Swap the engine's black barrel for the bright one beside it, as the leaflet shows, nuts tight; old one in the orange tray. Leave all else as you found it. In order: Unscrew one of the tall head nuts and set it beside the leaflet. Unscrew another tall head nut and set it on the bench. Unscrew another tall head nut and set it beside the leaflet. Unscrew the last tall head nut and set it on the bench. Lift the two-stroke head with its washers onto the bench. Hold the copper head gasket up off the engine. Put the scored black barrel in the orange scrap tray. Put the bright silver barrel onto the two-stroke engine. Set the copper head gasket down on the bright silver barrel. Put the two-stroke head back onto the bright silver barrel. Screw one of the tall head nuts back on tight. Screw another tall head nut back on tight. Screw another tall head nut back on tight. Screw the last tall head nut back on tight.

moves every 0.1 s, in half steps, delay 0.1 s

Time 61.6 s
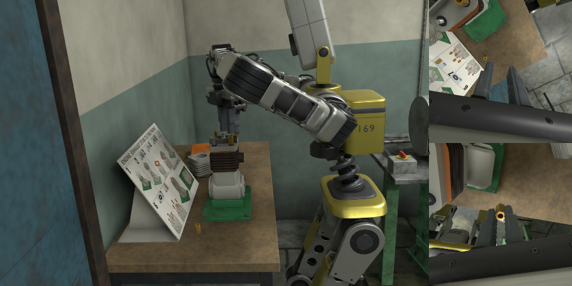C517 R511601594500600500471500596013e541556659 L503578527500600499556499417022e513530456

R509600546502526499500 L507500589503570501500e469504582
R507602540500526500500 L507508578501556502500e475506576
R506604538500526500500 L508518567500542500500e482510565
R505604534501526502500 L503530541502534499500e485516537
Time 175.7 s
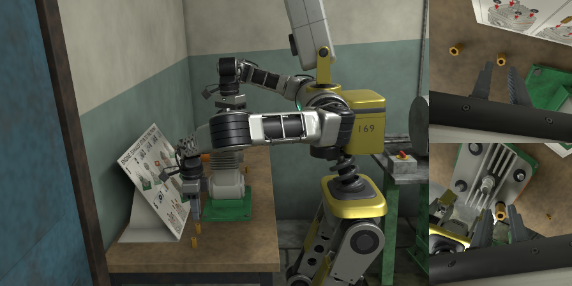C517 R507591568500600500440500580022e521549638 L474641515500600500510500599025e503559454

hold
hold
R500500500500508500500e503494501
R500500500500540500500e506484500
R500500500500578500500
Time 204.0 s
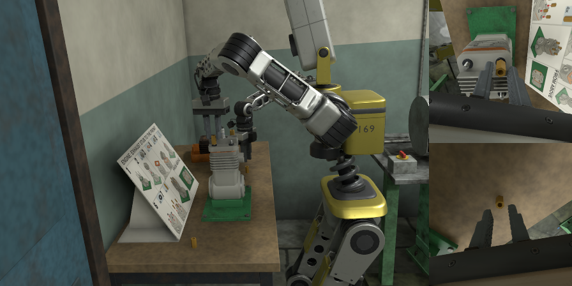C517 R522641631500600500559500581024e578570672 L491591553500600500406500535023e513520486

hold
L500500500500502500483
hold
hold
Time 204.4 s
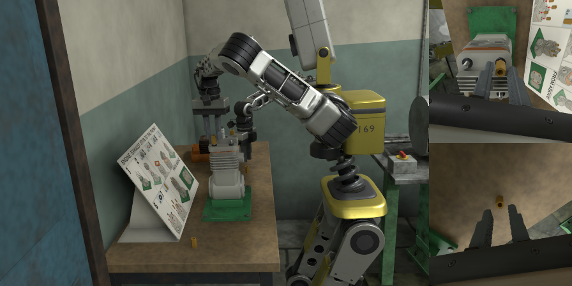C517 R522641631500600500559500581024e578570672 L491591553500600499406501534014e513520486

hold
L500500500500506500500
L500500500500540500500
L500500500500580500500e484518491
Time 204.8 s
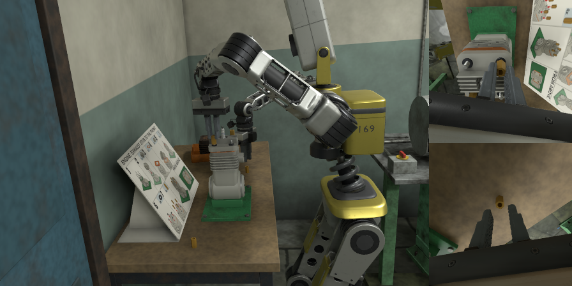C517 R522641631500600500559500581024e578570672 L491591553500600500406500535013e512521486

L500500500500602500500
L500500500500610500500
L500500500501614497500e480530490
L498500501499614498500
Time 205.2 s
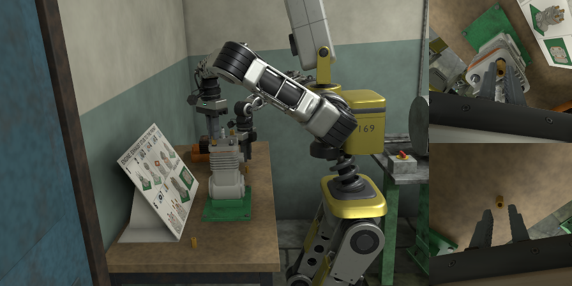C517 R522641631500600500559500581024e578569672 L491591553500600499449500586013e508526484

L498500501500614500500
L498500501500614500500e484528495
L498500501500614500500
L498500501502614499500e486526496
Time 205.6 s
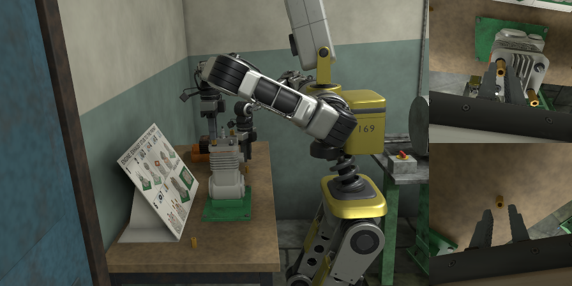C517 R522641631500600500559500581024e578569672 L491591553500600499530501595013e505532482

L499500503502614499500
L499500503500614500500
L499500503500614500500e490522501
L499500503500614500500
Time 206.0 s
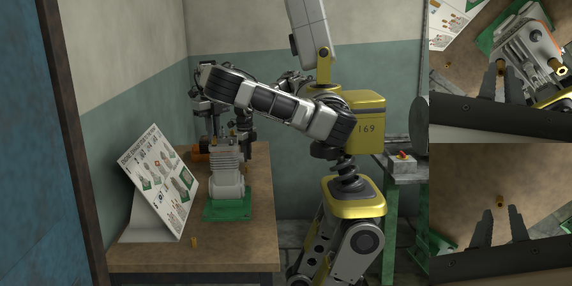C517 R522641631500600500559500581024e578569672 L491591553500600500591500542013e502538481

L499500503500616500500
L501500502500616500500e492520501
L501500502502614499500
L501500502501614497500
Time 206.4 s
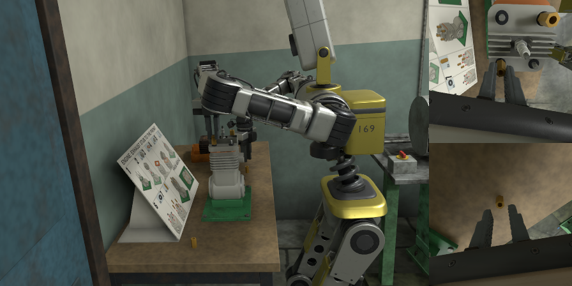C517 R522641631500600500559500581024e578569672 L491591553500600499592500460013e500543482

L501500502499614498500e493520504
L501500502500614500500
L501500502500614500500e496514501
L501500502502616499500
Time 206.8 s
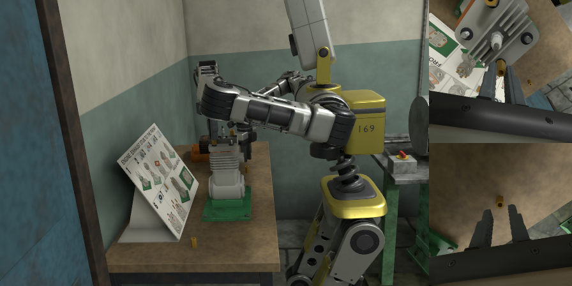C517 R522641631500600500559500581024e578569672 L491591553500600499532499405013e498547482

L501500502502616499500
L500500500500612500500e496512501
L500500500500596500500
L500500500500576500510
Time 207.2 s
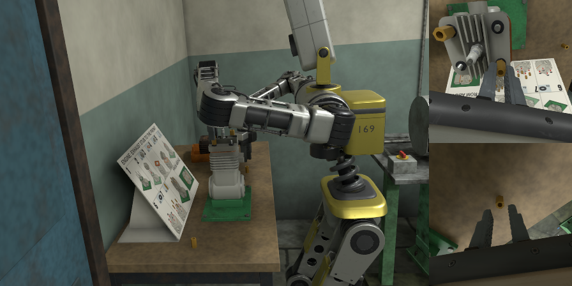C517 R522641631500600500559500581024e578570672 L491591553500600499451499413013e497551483

L500500500500544500500
L500500500499516498500
hold
L500502500500494500500
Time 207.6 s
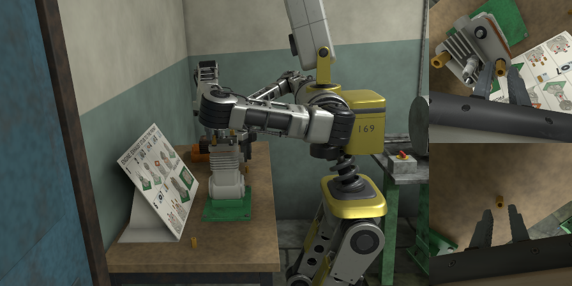C517 R522641631500600500559500581024e578569672 L491591553500600499423500436023e497552483

L500502500500458500500
L500500500500420500500e503486497
L500498500501398502500
L500500500501390502500
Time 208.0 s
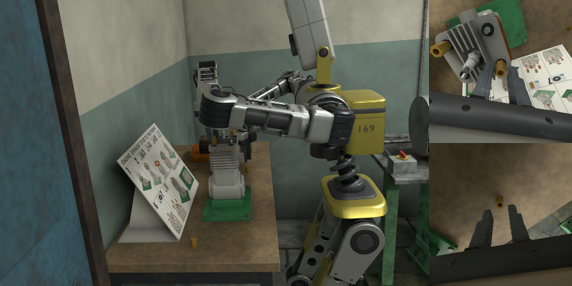C517 R522641631500600500559500581024e578569672 L491591553500600499445500416023e497551483

L500500500500386500500e506482498
L500500500500386500500
L500500500500386500500
L502500499500386500500e508478497
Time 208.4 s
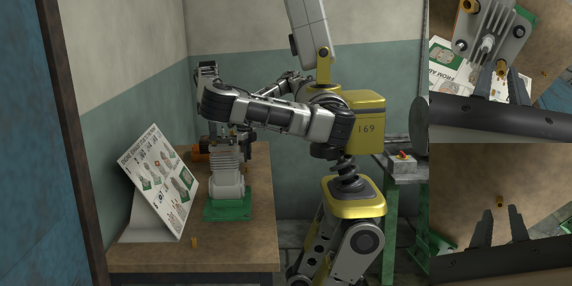C517 R522641631500600500559500581024e578569672 L491591553500600500524500403023e498547482

L500500500500384500500
L500498500500386500500
L500500500500386500500e508478499
L500500500500386500500
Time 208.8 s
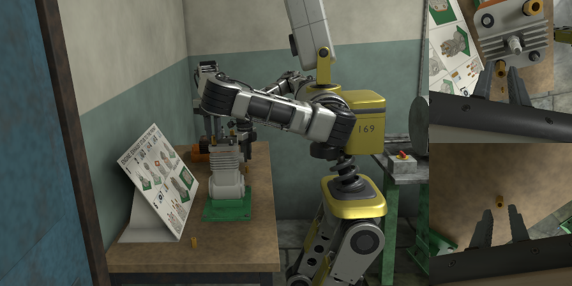C517 R522641631500600500559500581024e578570672 L491591553500600500588500453023e499543482

L500500500500386500500
L500500500500386500500e511474501
L500500500500384500500
L500500500500386500500
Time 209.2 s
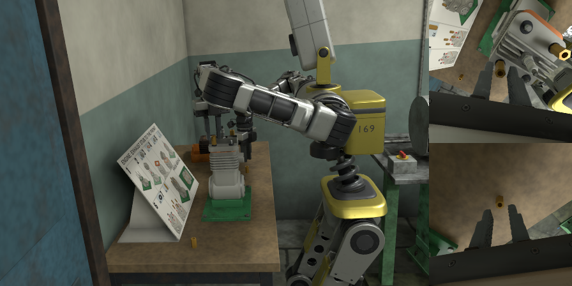C517 R522641631500600500559500581024e578569672 L491591553500600500594500534023e501538482

L500500500500386500500e514474504
L500498500500386500500
L502500499500386500500
L500500500500386500500e516470505
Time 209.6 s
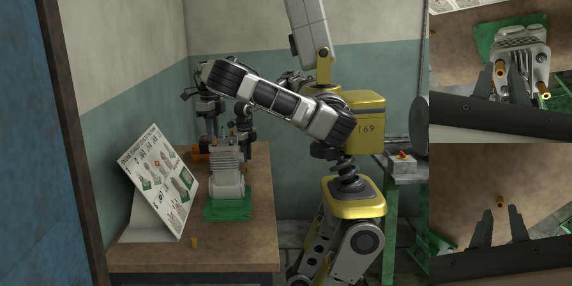C517 R522641631500600500559500581024e578570672 L491591553500600500538500593023e504533482

L500500500500386500500
L500498500500386500500
L500500500500386500500e520470510
L500500500500388500500
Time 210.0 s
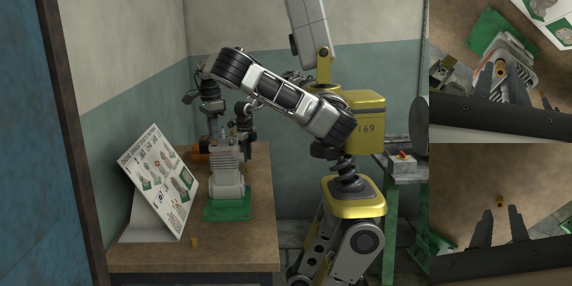C517 R522641631500600500559500581024e578569672 L491591553500600500457500590023e507527483

L500500500500402500500
L500500500500424500500
L500500500500456500500e513484506
hold
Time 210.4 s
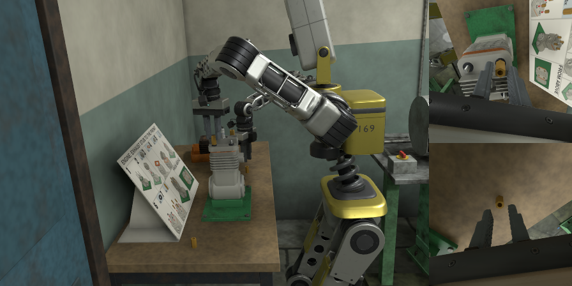C517 R522641631500600500559500581024e578569672 L491591553500600500409500540023e511522485

hold
hold
L500500500500500500483
L500500500
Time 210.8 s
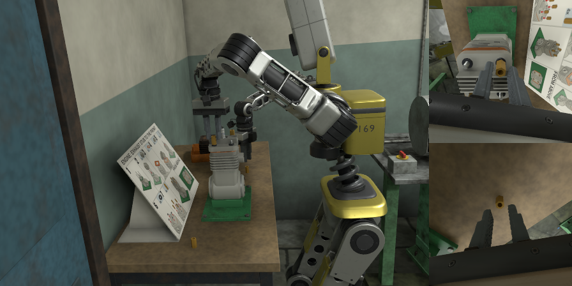C517 R522641631500600500559500581024e578569672 L491591553500600500406500534023e512521486

hold
hold
L500500500500508500500
L500500500500542500500
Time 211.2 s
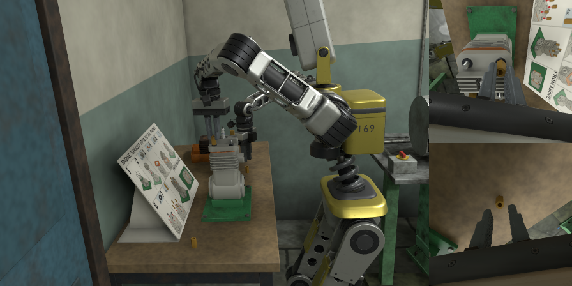C517 R522641631500600500559500581024e578569672 L491591553500600500406500534013e512521486

L500500500500578500500
L500500500500602500500e480526490
L500500500500610500500
L500500500500614500500
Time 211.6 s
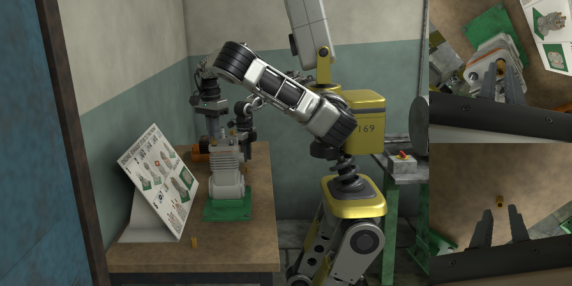C517 R522641631500600500559500581024e578569672 L491591553500600499441500581013e509525484

L498500501501614497500e483528493
L498500501501614497500
L498500501500614500500
L498500501500614500500e486526496
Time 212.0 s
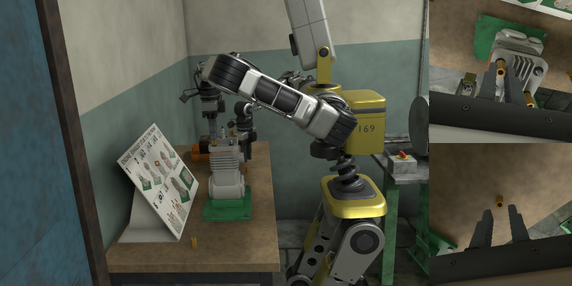C517 R522641631500600500559500581024e578569672 L491591553500600499520501598013e505531482

L498500501502614499500
L499500503502614499500
L499500503500614500500e489524499
L499500503500614500500
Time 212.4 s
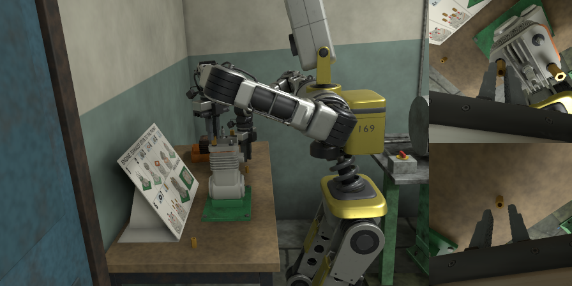C517 R522641631500600500559500581024e578569672 L491591553500600499586500551013e502537482

L499500503502614499500e491520499
L499500503502614499500
L501500502500614500500
L501500502500614500500e492520503
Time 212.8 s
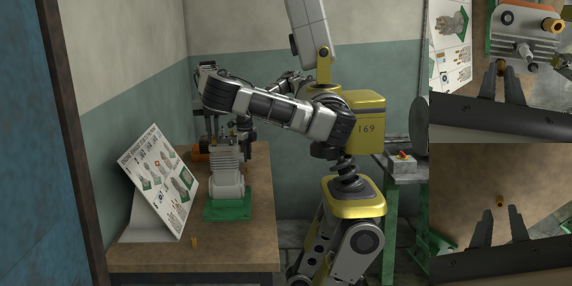C517 R522641631500600500559500581024e578569672 L491591553500600499595500470013e500542481

L501500502501616497500
L501500502501616497500
L501500502500614500500e494516502
L501500502500614500500
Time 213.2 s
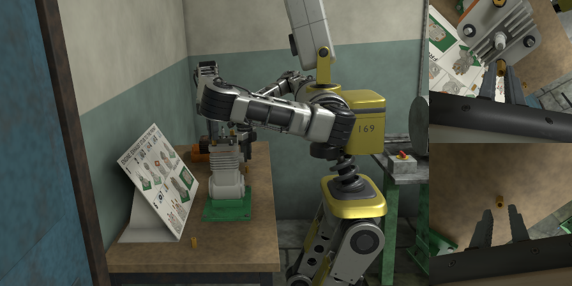C517 R522641631500600500559500581024e578569672 L491591553500600499542499409013e498547482

L501500502500614500500
L501500502499614498500e496516501
L500500500499612498500
L500500500502598499500
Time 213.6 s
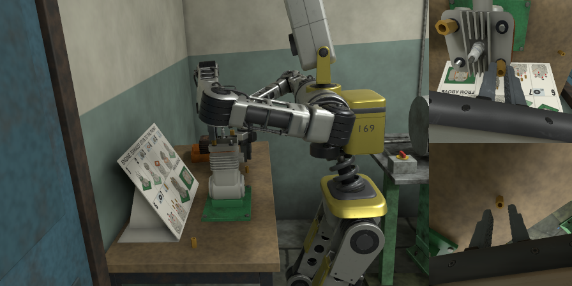C517 R522641631500600500559500581024e578569672 L491591553500600499461499408013e497550483

L500500500502578499510
L500500500500544500500
hold
hold
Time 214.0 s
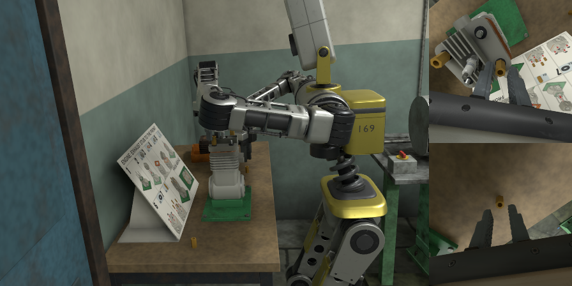C517 R522641631500600500559500581024e578569672 L491591553500600500424499435023e496553483

L500502500500494500500
L500500500500460500500e503488497
L500500500500422500500
L500498500500398500500
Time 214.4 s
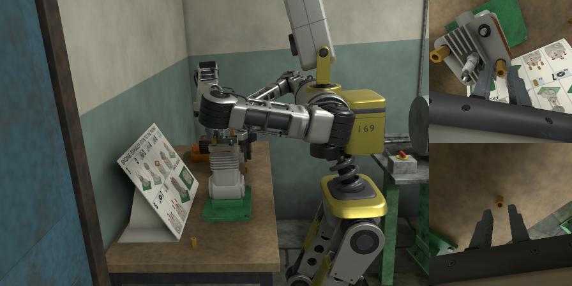C517 R522641631500600500559500581024e578569672 L491592553500600499437499422023e497552483

L500500500500388500500e505482496
L500500500500386500500
L500500500500386500500
L500500500500386500500e506480498
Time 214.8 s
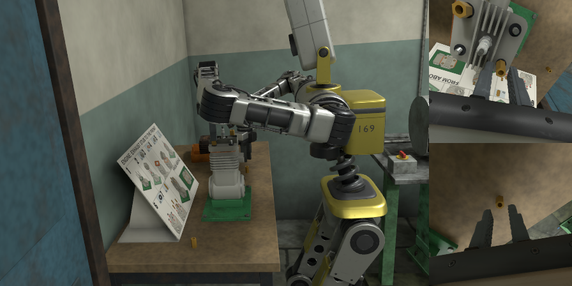C517 R522641631500600500559500581024e578569672 L491592553500600500513500401023e498549482

L500500500500384500500
L500500500500384500500
L502500499500386500500e508478499
L500500500500386500500
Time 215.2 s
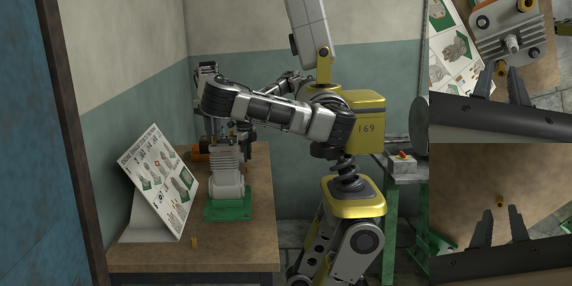C517 R522641631500600500559500581024e578569672 L491592553500600500583500444023e499545482

L500500500498386501500
L500500500498386501500e509476501
L500500500500386500500
L500500500500386500500e513474500
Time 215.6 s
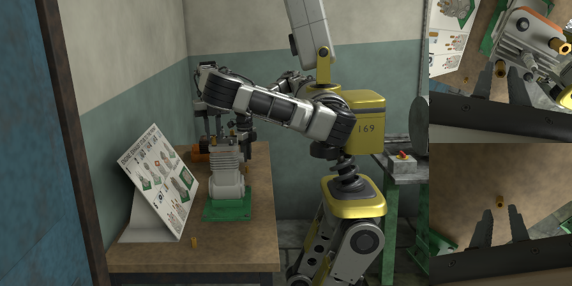C517 R522641631500600500559500581024e578569672 L491592553500600499597500524023e500540482

L500500500500386500500
L500498500500386500500
L500498500500386500500e513472502
L500500500500386500500
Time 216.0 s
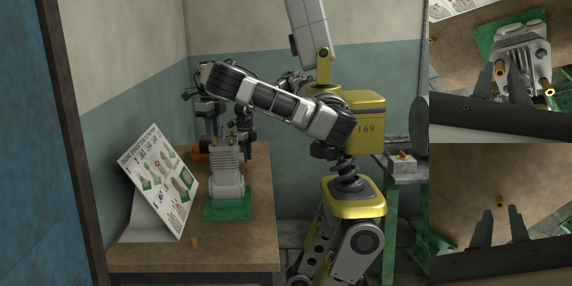C517 R522641631500600500559500581024e578570672 L491592553500600500547500588023e503535482

L500500500501386502500
L500502500500386500500e517472507
L500500500500386500500
L500498500498384501500
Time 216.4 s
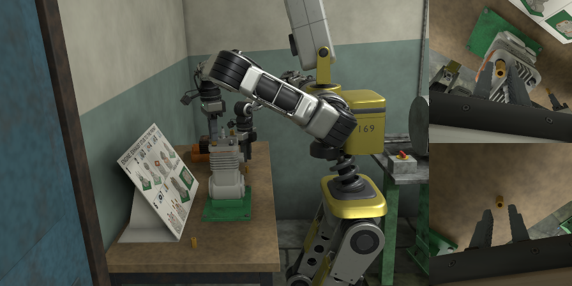C517 R522641631500600500559500581024e578569672 L491592553500600500466500594023e506529483

L502500499500388500500e520470510
L500500500500404500500
L500500500500424500500
L500500500500456500500
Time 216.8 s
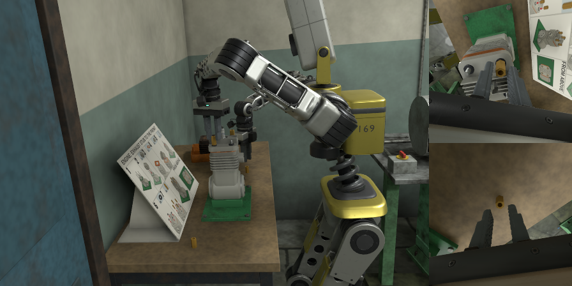C517 R522641631500600500559500581024e578569672 L491592553500600500411500546023e510523485

L500500500500484500500
hold
hold
L500500500500502500477
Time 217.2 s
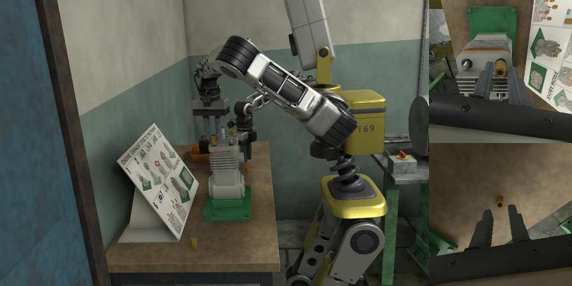C517 R522641631500600500559500581024e578569672 L491592553500600500406500534023e511522485

hold
hold
hold
R500510500 L500500500500518500500
R497528499498504501500 L500500500500552500500e492510496
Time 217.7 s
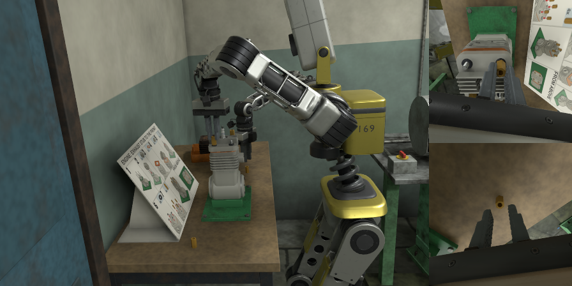C517 R522641631500600500559500581024e578569672 L491592553500600500406501534013e511522485

R497540499 L500500500500582500500
R500540500 L500500500500594500500
R500528500 L500500500500598500500e482526491
R500514500 L500500500502600499500
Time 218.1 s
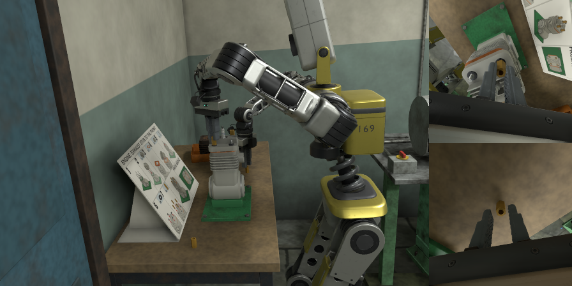C517 R521649631500600499560500580024e576570672 L491592553500600499442501581013e507527483

R500504500500502500482 L498500501502600499500e485524492
L498500501500600500500
R500500500500500500500 L498500501500600500500
L498500501500600500500e489522498
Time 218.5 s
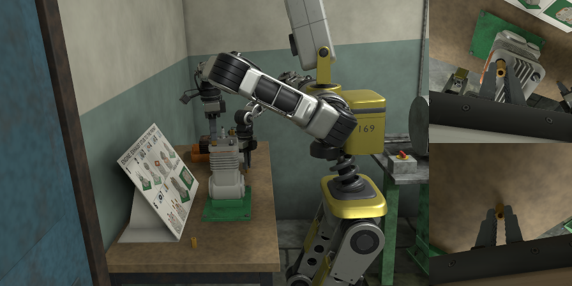C517 R521650631500600499561500579013e575570672 L491592553500600500503500600013e505531482

L498500501499600498500
L498500501499600498500
L499500503500600500500e489520499
L499500503502600499500
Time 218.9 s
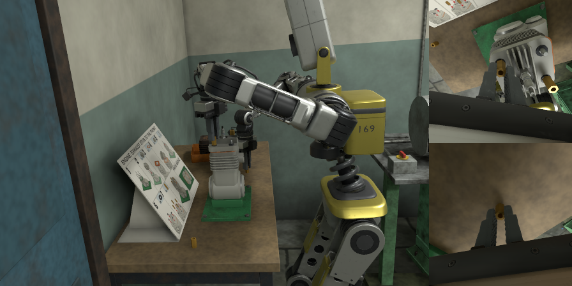C517 R521650631500600499560500580013e576570672 L491592553500600499569500572013e502537482

L499500503502600499500
L499500503502602499500e493520498
L499500503502598499500
L499500503502592499500
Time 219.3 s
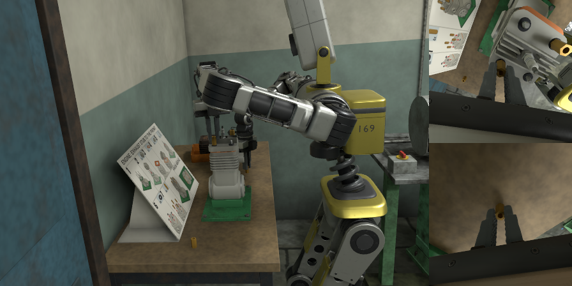C517 R521650631500600499560500580013e575570672 L491592553500600499600500507013e500541482

L501500502502582499500
L501500502500572500500e496508501
L501500502500562500500
L501500502500554500500
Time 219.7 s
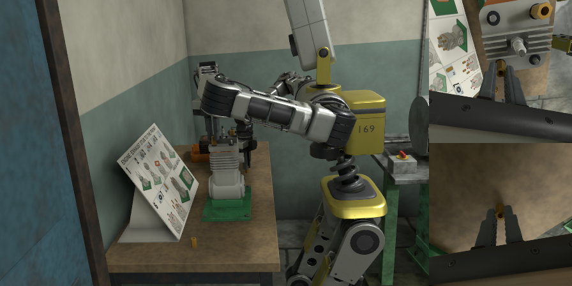C517 R521650631500600499560500580013e576570672 L491592553500600499586500449013e499544482

L501500502500548500500
L501500502500544500500
L501500502500534500500
hold
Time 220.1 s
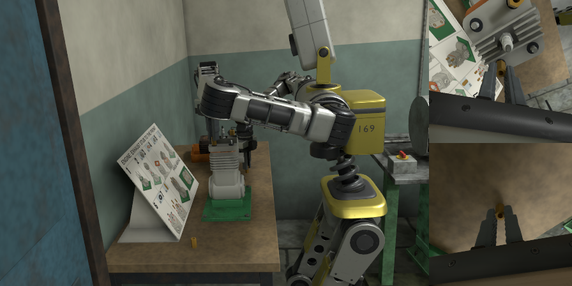C517 R521650631500600499560500580013e575570672 L491592553500600499564500423014e498546482

hold
hold
L500500500502502499511
hold
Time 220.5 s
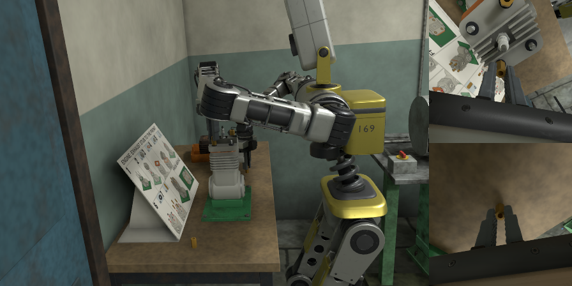C517 R521650631500600499560500580013e575570672 L491592553500600499558500419014e498547482

hold
hold
L500488500500496500500
L500464500500490500500
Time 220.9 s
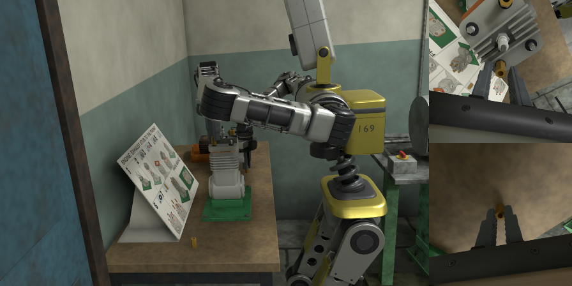C517 R521650631500600499560500580013e575570672 L491592553500600500558500418025e498547482

L497446492500470500500e513464500
L493442479497442499500e517458488
L485468456500430500500e514474466
L478518436500436500500e507504439
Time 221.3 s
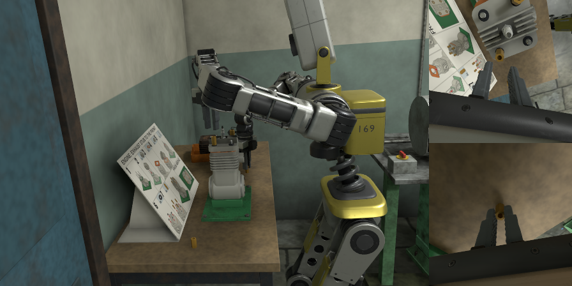C517 R521650631500600499561501580013e575570672 L490581548500600500583500444025e501540478

L475556426500436500500e505522429
R500500500 L476570428500424500500e507528432
L478574434500416500500e510528435
L478578434500416500500e511530439
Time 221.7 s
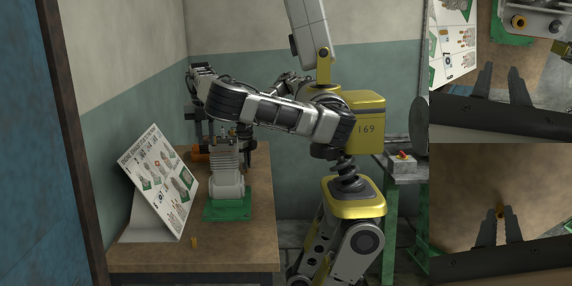C517 R521650631500600499561500580013e576570672 L485592535500600500599500487025e502544467

L477580432500420500500e512532443
L477580432500424500500e515534444
L478580434500424500500e516536448
L479582433500424500500e518532454
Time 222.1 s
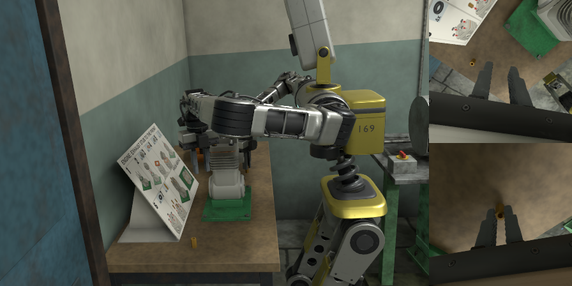C517 R521650631500600499561500580013e576570672 L480609521500600500590500544025e505550454

L479582433500424500500
L477580432500424500500
L478580434500426500500
L478578436498428501500
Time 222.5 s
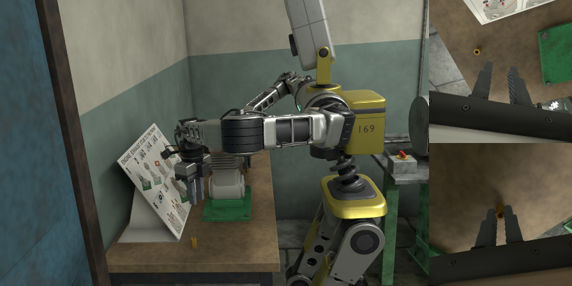C517 R521650631500600499560500580013e576570672 L475627506500600500552500585025e509558445

L481566445498436501500
L485550456500452500500
L491532473500470500500
L496514489
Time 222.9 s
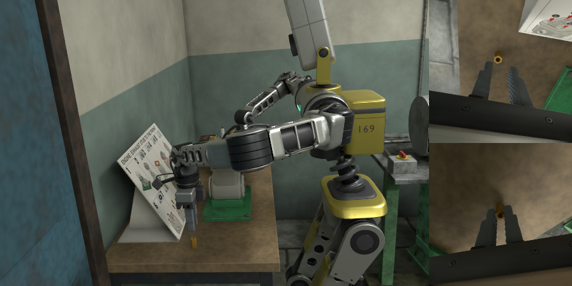C517 R521650631500600499560500580013e576570672 L472640496500600500514500599025e512565439

hold
hold
hold
hold
R499476498500496500500
